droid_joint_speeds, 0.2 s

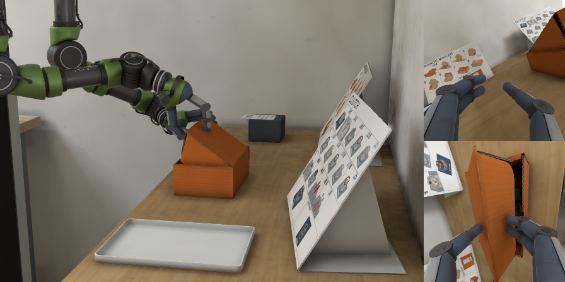R joints -40 -6 100 -59 -47 -116, 522 -6 1022, 51 -2 -86, -86 3 -51, 40, tips 0 -29 145, 12 28 146, -12 28 146. L joints 41 -9 74 72 -84 -49, 486 286 977, 97 -25 1, -21 -83 -51, 29, tips 0 24 146, 12 -23 147, -12 -23 146. Torso joints 824. Base. Camera 904 -1536 1367, -21 95 -23, 98 22 -1

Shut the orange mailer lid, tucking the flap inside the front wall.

[-0.10, -0.08, -0.12, -0.52, 0.02, 0.55, 0.81, 0.000, 0.012, -0.004, 0.000, -0.005, -0.005, 0.000, -0.005, -0.005, 0.28, 0.11, 0.02, -0.36, 0.24, -0.35, 0.77, 0.000, 0.000, 0.000, 0.000, 0.000, 0.000, 0.000, 0.000, 0.000, 0.000, 0.000, 0.000, 0.00]
